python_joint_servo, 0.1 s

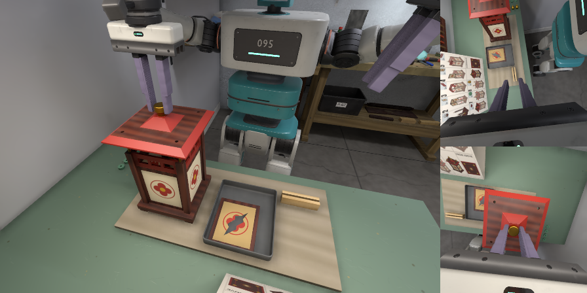R joints 115 30 -92 80 -70 104 47, 495 -160 331, 0 0 -100, 10 -99 0, 29. L joints 138 62 -100 101 -49 102 -36, 374 258 409, 3 -31 -95, -99 -11 0, 28. Torso joints 371. Base. Camera 840 122 552, -73 -28 -62, -37 93 1
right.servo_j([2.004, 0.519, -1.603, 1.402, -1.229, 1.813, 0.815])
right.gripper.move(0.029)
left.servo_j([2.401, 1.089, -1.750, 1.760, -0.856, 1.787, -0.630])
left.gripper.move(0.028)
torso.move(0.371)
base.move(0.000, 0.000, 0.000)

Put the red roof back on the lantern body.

right.servo_j([2.005, 0.522, -1.602, 1.408, -1.229, 1.813, 0.819])
right.gripper.move(0.019)
left.servo_j([2.401, 1.090, -1.750, 1.761, -0.856, 1.787, -0.630])
